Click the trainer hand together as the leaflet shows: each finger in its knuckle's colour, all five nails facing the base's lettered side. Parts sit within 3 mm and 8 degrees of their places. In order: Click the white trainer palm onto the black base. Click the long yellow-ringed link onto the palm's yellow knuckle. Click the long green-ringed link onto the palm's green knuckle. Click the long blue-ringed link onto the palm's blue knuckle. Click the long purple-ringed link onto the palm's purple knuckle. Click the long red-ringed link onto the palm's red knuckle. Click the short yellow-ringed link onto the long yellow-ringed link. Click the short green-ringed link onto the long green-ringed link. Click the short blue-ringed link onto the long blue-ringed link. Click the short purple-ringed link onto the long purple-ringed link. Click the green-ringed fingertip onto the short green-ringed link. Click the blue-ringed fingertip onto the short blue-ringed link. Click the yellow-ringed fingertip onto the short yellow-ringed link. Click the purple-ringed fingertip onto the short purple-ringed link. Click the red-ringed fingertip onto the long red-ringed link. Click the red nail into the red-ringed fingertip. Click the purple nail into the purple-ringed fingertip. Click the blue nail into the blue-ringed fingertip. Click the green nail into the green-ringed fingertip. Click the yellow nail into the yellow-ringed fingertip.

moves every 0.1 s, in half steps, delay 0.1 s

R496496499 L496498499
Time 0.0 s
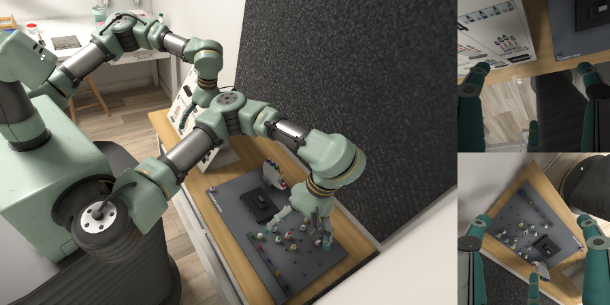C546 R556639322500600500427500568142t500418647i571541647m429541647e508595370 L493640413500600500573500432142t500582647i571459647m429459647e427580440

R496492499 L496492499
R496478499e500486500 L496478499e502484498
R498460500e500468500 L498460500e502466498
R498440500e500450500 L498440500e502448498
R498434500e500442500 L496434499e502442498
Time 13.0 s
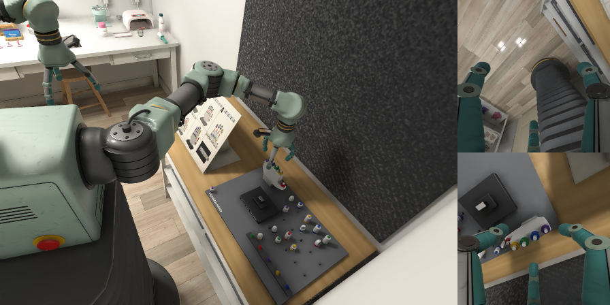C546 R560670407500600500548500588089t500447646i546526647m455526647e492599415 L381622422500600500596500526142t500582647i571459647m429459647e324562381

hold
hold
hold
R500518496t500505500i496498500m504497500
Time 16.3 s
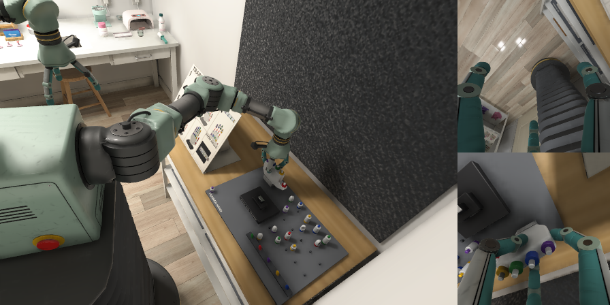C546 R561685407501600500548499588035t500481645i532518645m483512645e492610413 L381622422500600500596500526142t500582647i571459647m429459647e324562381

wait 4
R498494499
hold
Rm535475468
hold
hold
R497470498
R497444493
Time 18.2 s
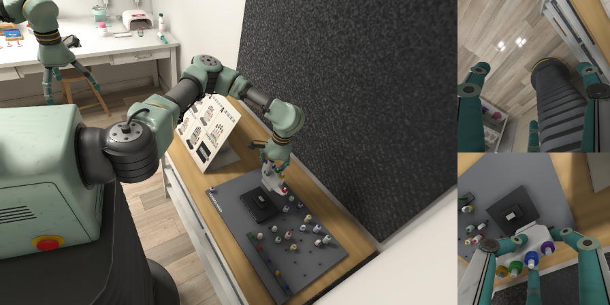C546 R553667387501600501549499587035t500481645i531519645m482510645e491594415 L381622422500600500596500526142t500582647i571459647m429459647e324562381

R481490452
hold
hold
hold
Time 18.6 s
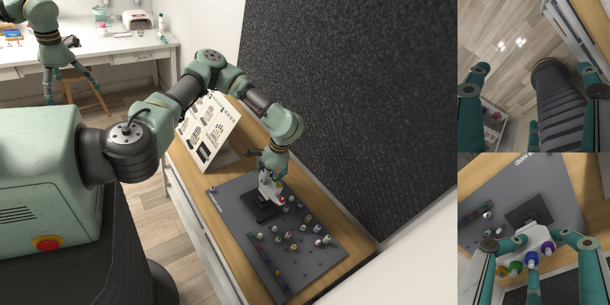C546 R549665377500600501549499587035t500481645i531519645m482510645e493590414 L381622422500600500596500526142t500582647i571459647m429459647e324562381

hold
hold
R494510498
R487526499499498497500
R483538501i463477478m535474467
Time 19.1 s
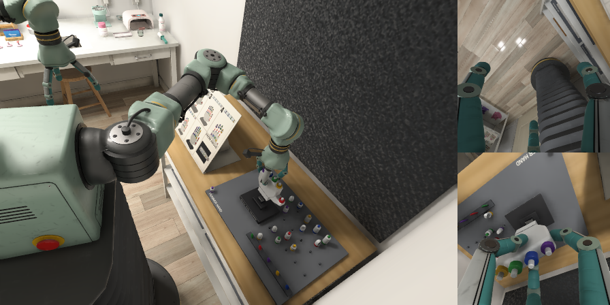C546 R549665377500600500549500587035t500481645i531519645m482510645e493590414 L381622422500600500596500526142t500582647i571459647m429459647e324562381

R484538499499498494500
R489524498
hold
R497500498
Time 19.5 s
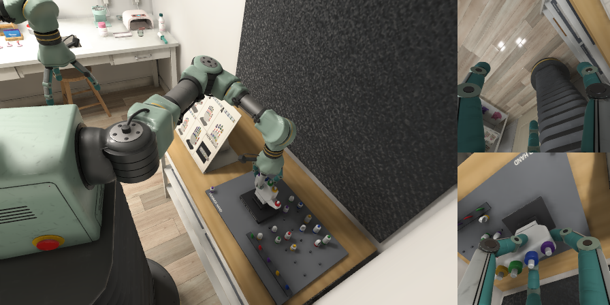C546 R547672377503600499548499588035t500481645i531519645m482510645e490596416 L381622422500600500596500526142t500582647i571459647m429459647e324562381

hold
hold
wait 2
R501498498t499533479i464476479m535473467
R501502498499500502500
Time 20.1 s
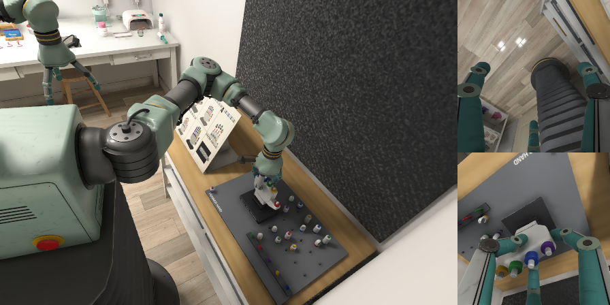C546 R546672377503600499548499588035t500481645i531519645m482510645e489597416 L381622422500600500596500526142t500582647i571459647m429459647e324562381

R501506498
R499510497
R498510496
R498512496
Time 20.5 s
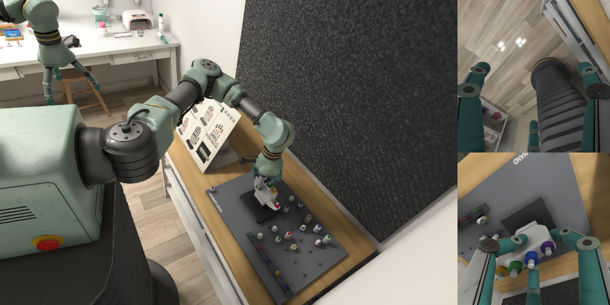C546 R547674377502600499548500588035t500481645i531518645m482510645e490598416 L381622422500600500596500526142t500582647i571459647m429459647e324562381

R499510497
R499512497
R499510497
R498512496
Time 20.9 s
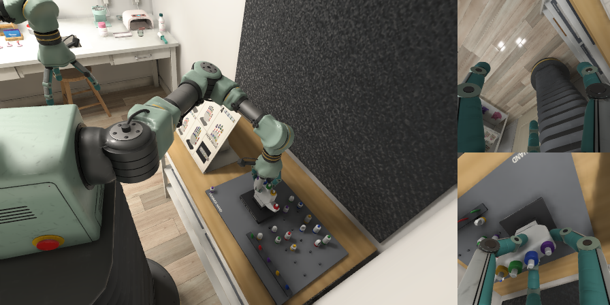C546 R547677377502600499548500588035t500481645i531518645m482510645e490600415 L381622422500600500596500526142t500582647i571459647m429459647e324562381

R499512497t499532480i465477480
R499516497
R499520497
R499524497i460477476m537479468
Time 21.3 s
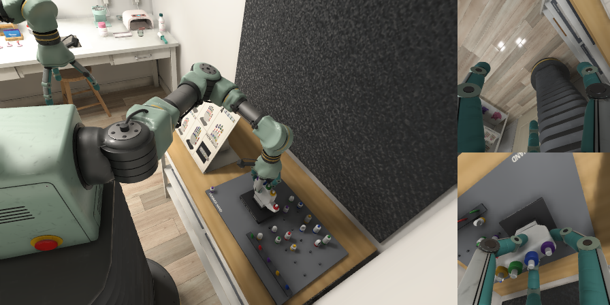C546 R547677377502600499548500588035t500481645i531518645m482510645e490601415 L381622422500600500596500526142t500582647i571459647m429459647e324562381

R499528497
R501498498
hold
Ri463477478m536477470
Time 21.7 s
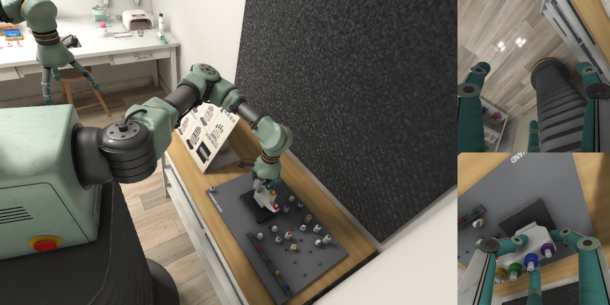C546 R546678377502600499548500588033t500482645i530518644m483512645e490602415 L381622422500600500596500526142t500582647i571459647m429459647e324562381

hold
hold
hold
R502498497501498498500t500522488i473485488m525483483
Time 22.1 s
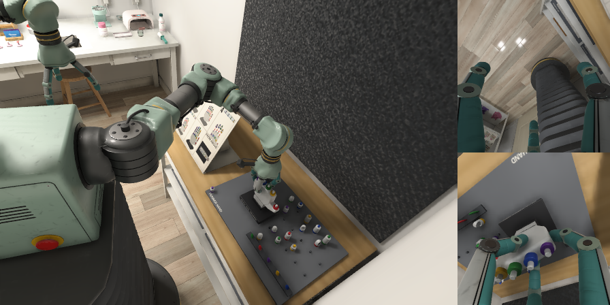C546 R546678377502600499548500588033t500481645i530518644m484512645e490601415 L381622422500600500596500526142t500582647i571459647m429459647e324562381

R502496497t500505498i493496499m507496497
Rt500499500i501500500m499500500
R502494497t500498500i502501500m498501500
Rt500497500i502501500m498501500
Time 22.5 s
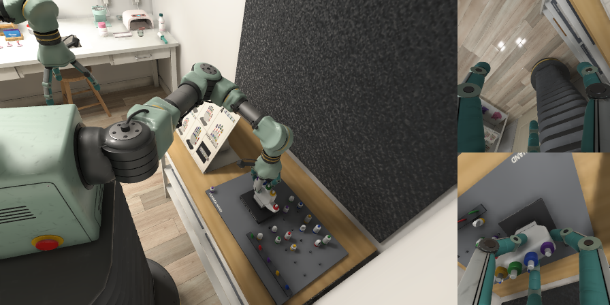C546 R547677377502600499548500588038t500479646i532519645m482513645e490601415 L381622422500600500596500526142t500582647i571459647m429459647e324562381

R499494497t500494500i503502500m494503500
R499492497t500480500i513507501m484508501
Rt500472500i521512501m479510501
R498492499t500480500i515509501
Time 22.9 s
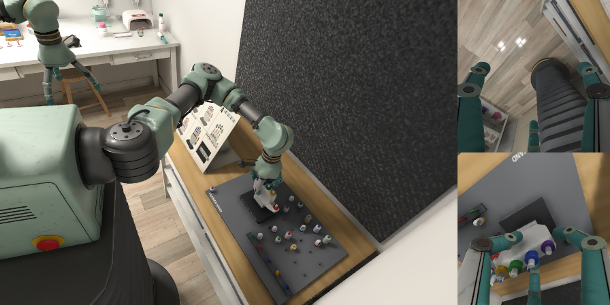C546 R547677377502600499547500588059t500466646i540523646m473518646e490601415 L381622422500600500596500526142t500582647i571459647m429459647e324562381

Rt500491500i505503500
R498494499i496498500m495502500
R498492496i494496500
R498486496i494496500
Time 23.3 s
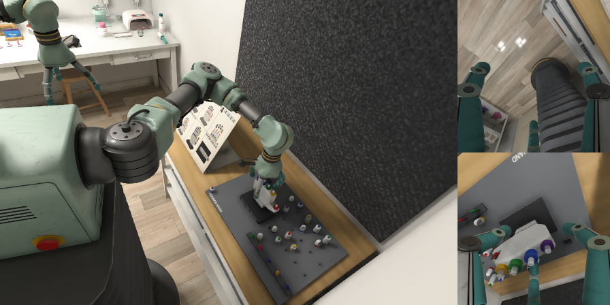C546 R547676377502600499547500588085t500452646i548528646m460524646e490600415 L381622422500600500596500526142t500582647i571459647m429459647e324562381

R498478496i494496500
R499464497
R499454497
R499460497
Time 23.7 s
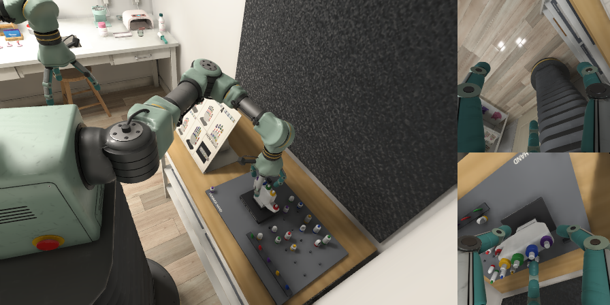C546 R547673377502600499547499588080t500452646i542524646m459524646e490598416 L381622422500600500596500526142t500582647i571459647m429459647e324562381

R498476496
hold
hold
hold
hold
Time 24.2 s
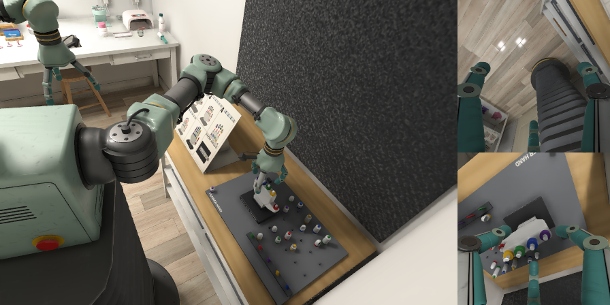C546 R547669377502600499547500588080t500452646i542524646m459524646e489595416 L381622422500600500596500526142t500582647i571459647m429459647e324562381

hold
R498498499
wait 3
R500468496t500504500i496498500m504498500
R505442489t500512500i490494500m510494500
R525426461500496500500i490494500m510494500
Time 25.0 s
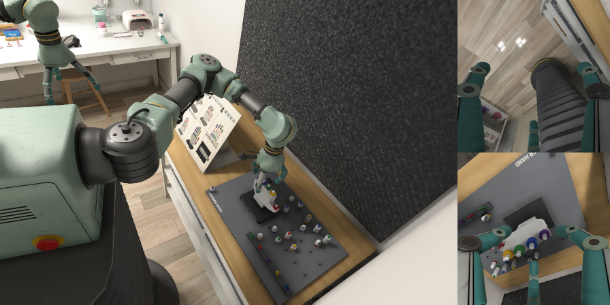C546 R547667377502600499547500588077t500453646i540523646m460523646e489594416 L381622422500600500596500526142t500582647i571459647m429459647e324562381

R545436429502492501500t500512500i490494500m510494500
R564462401502488501500t500508500i493496500
R573488390502488501500t500509498i488494497m511493497e614476438
R574516388499488502500t500502500i498499500m502499500
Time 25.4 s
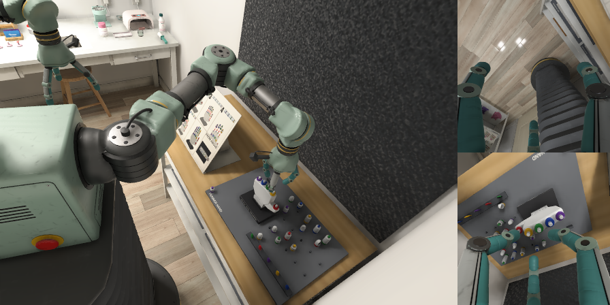C546 R554658366502600500543499590050t500467646i529517646m471517646e499585411 L381622422500600500596500526142t500582647i571459647m429459647e324562381

R572536392500488500500t500506499i492496498m508495498
R563560402500486500500t500518494i479487490m522488490
R555580414500486500500t500502500i497498500m503498500
R540602438500488500500t500512496i486491494m515492494
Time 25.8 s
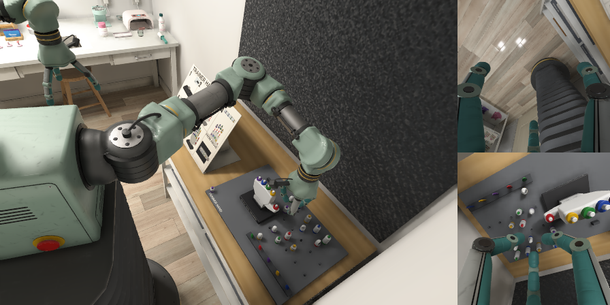C546 R567665349501600500536500593019t500480643i515508642m486508642e518586399 L381622422500600500596500526142t500582647i571459647m429459647e324562381

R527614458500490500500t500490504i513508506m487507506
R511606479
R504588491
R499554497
